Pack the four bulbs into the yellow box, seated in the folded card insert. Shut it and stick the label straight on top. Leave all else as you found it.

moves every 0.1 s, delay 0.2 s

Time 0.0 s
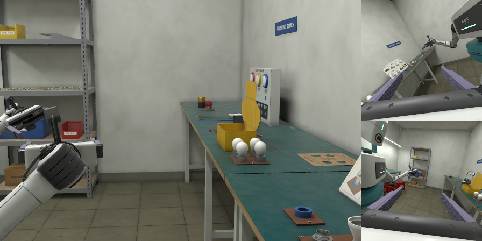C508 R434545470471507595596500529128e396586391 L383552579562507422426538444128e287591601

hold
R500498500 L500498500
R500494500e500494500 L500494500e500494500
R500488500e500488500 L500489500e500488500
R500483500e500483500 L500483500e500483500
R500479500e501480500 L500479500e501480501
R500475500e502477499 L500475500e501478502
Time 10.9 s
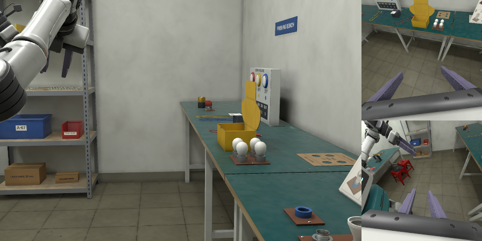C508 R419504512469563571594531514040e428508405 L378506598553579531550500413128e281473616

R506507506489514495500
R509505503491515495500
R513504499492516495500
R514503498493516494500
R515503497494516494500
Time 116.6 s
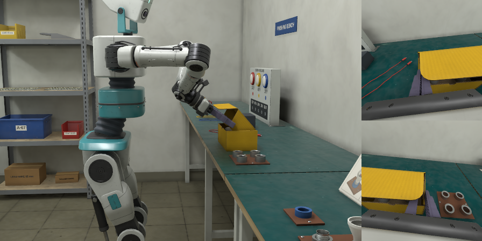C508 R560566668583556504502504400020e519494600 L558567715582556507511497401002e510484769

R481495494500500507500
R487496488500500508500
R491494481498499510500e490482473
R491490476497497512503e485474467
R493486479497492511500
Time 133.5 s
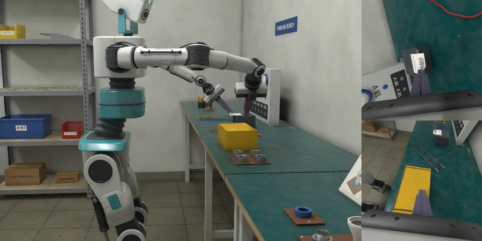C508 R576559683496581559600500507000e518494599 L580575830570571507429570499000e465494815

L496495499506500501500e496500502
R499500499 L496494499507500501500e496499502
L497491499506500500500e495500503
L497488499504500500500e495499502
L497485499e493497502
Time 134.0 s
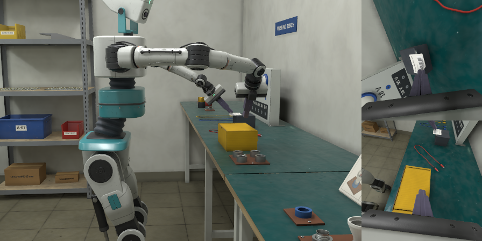C508 R576559683496581559600500507000e518494599 L579574829568571517427568507000e465494815

L498481500497501498500e491497503
L498481500494501498500
L499493500495500500500
L501498500
R500500500
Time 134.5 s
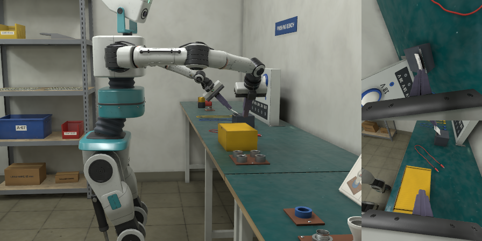C508 R575558682496581559600500507000e518494599 L578568829569571515428569506000e462493816

hold
L500500500
L499495498497500499500
L497488494494500499500
L495481485492500500500
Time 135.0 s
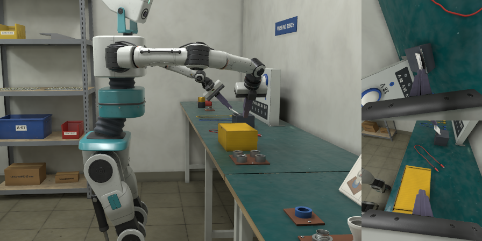C508 R575559683496581559600500507000e518494599 L578568829569571514428569505000e461493816

L494478474491500500500
L493482463494500499500
L493489454497500500500
L494495448
L495499447
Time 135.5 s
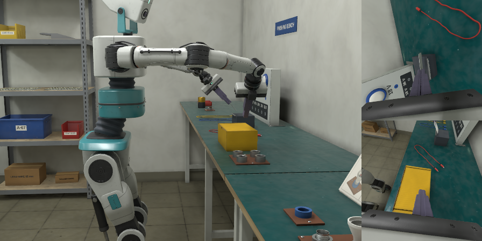C508 R575558683496581559600500507000e518494599 L575558816570571505429570496000e455492818

L495501446
L494501446e514496496
L494500446e516495496
L494500446e522497493
L494501447e524497492
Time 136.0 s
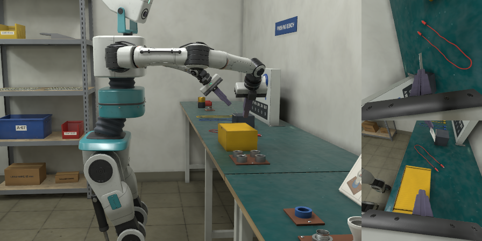C508 R575558683496581559600500507000e518494599 L572558787570572505428570496000e459491817

L494501447e528497489
L495500447e533496485
L495500446e536498481
L494501446e537499478
L494501447e536500476
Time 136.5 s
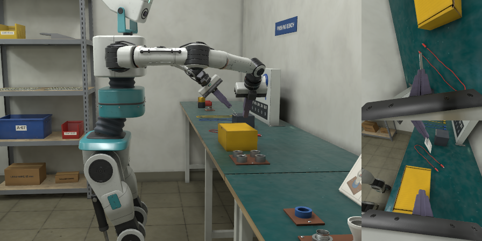C508 R575558683496581559600500507000e518493599 L568557758570572505428570495000e473489811

L494499447e537499471
L493501447e538501465
L494501446e537500461
L494501447
L494501448
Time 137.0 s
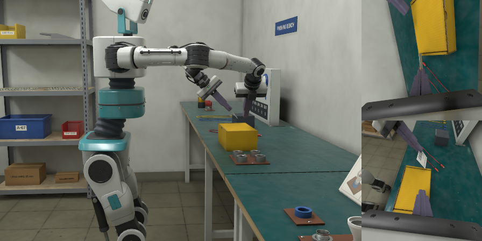C508 R575558683496581559600500507000e518494599 L565558728569572505428570495000e494489796

L495502450
R500503503 L497508457
R499506507 L498514466
R498511512 L500518478
R498514515 L501519489
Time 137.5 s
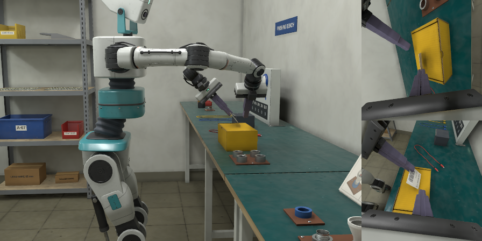C508 R575559683496581559600500507000e518494599 L562560702569572505428569495000e509492773

R498513512 L502515496
R499508508 L502509499
R500504504500501500500 L501504500
hold
hold
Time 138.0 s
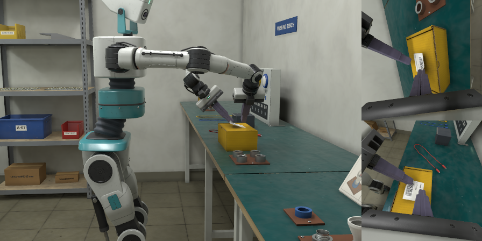C508 R575565689496581559600500507000e519497603 L563568698569572505428570495000e512497766

hold
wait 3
L501499500
hold
hold
hold
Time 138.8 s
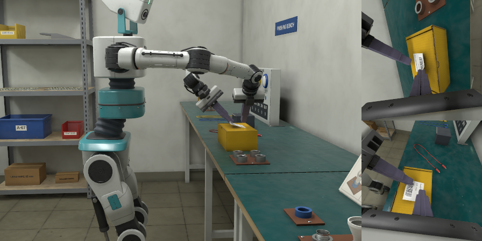C508 R575565689496581559600500507000e519497603 L563568698569572505428570495000e512497767

R499504506
R498509512
R498514513
R499514510
R500511506
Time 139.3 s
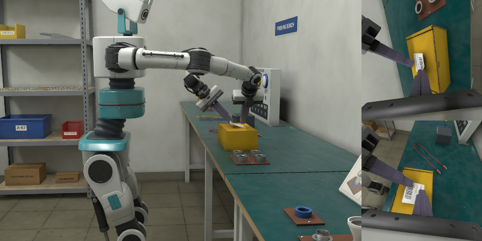C508 R574568693496581559600500507000e520498605 L563568698569572505428570495000e512497767

R500507502 L500500500500500500520
R500506501
hold
R500506500499500500500
L499499500
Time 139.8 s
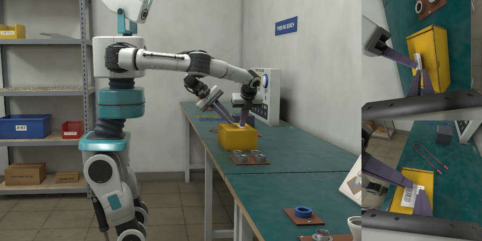C508 R574570695496580559600500507000e520501608 L563568698570572505428570495018e512497766

L498498500
L496495501500500500505e500492501
L492489506e498491506
R500505501499500500516 L490485512500500500506e496490514
R498500503e501500502 L491483524e490488524
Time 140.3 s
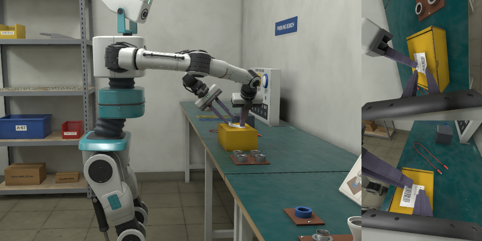C508 R574570695496581559600500507000e520500608 L561566698570572505429570496025e512496767

R494495506e500493499 L493480535500500500506e483485535
R486494513e501490498 L493479541e478485540
R481497516e500492498 L493479543500499500503e473486543
R486506511 L494480543e470488540
R496511504 L495482540e468491538
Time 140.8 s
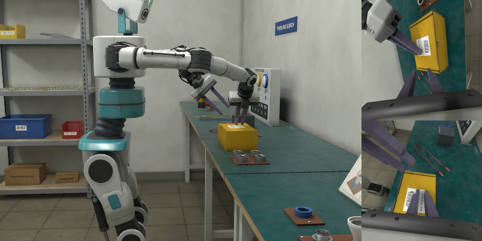C508 R570569699496581558600500507016e520498608 L556555715570572504429570495040e505489782

R500510501 L496486530e474493527
R500507500 L498491519
R500501498 L500498509
R500495494 L502500503
R501494486
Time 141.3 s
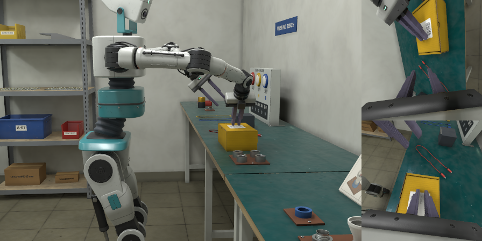C508 R567570701497581559600500506016e520498608 L554548731570571505429570495040e490485799

R502497481
R501506487
R500511496
R500509500
hold
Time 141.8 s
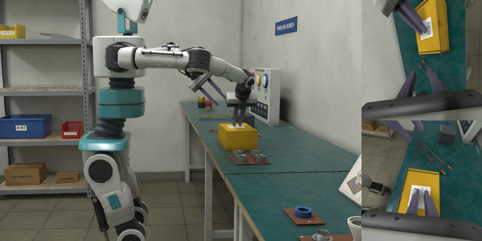C508 R568570694496581559600500507016e519498603 L554548731570572505429570495040e490484799

R500501498
R501495494
R502494486
R501497482
R500506487
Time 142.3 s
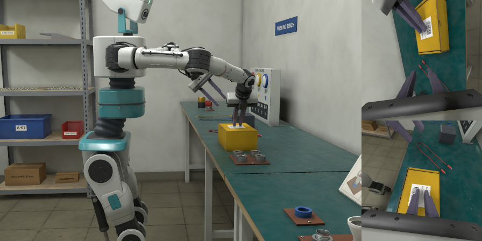C508 R568569693496581558600500507016e519498602 L555548731570572505428570495040e490485799

R500512496
R500509500
R500508500
hold
R500509500
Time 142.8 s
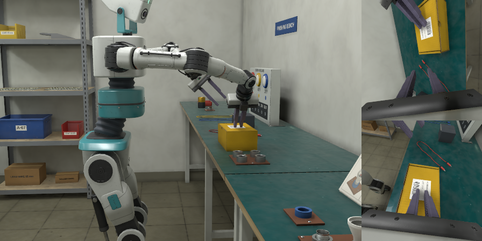C508 R568570688497581559600499507016e518498598 L554548731570571505429570495040e490484799

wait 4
L502501501
hold
hold
hold
R500504500 L501501500
R499498498499500501508
R497488492
R494476483500500500514e494483481
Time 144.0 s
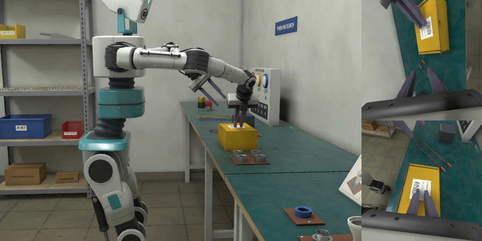C508 R568570688496581559600500507016e518498598 L554548731570572505429570495040e490485799

R489471473e489480471 Le500499500
R486471465500500500507e484483465
R485472461e480486463
R485472461500499500503e478487465
R485473462e478489469
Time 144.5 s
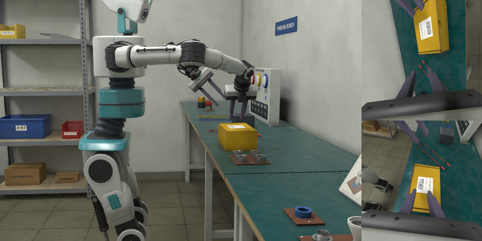C508 R564559677497581558600500506037e513491586 L555548731570572505429570495040e490484799

R486475465e478490473 L500501500
R489481474500500501500e483492481
R493488484
R497495492
hold
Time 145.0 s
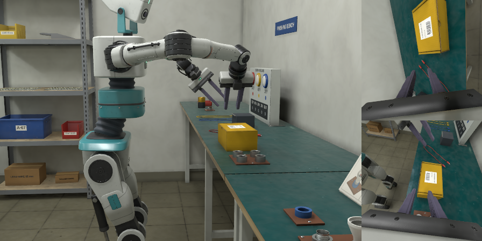C508 R557546659497581559600499507040e501485570 L555548731570572505429570495040e490485799

hold
hold
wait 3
R500501499
hold
hold
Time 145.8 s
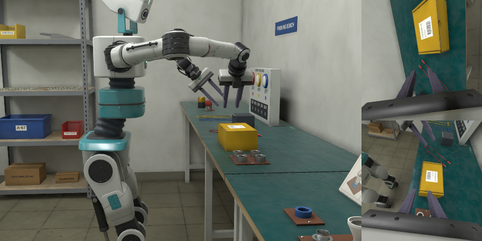C508 R556544656496581559600500507040e500485569 L555548731570572505429570495040e490485799

hold
hold
hold
hold
hold
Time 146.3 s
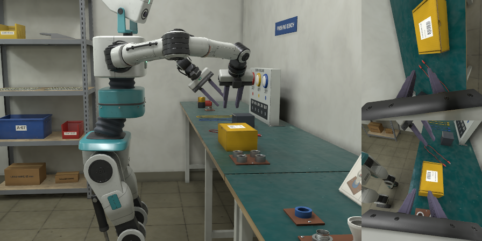C508 R556544656496581559600500507040e500485569 L555548731570572505429570495040e490485799

hold
hold
hold
hold
hold
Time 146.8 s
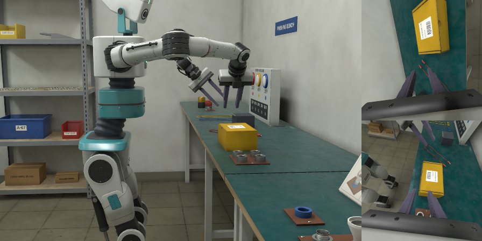C508 R556544656496581559600500507040e500485569 L555548731570572505429570495040e490485799

done
